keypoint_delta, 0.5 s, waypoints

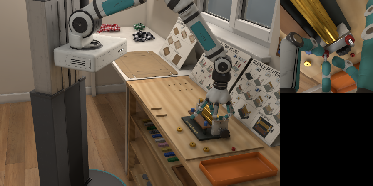R 352 687 1314, 0 100 0, 27 0 -96, 22, tips 0 -20 132, 100 -33 140, 11 16 132, -11 15 132, -98 -32 141. Base. Camera 792, 1 40 92, 100 -3 0

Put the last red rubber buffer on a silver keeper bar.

R501454500497500505499501496t500499501i513496490m502501501r498503500l484495487 B500501500
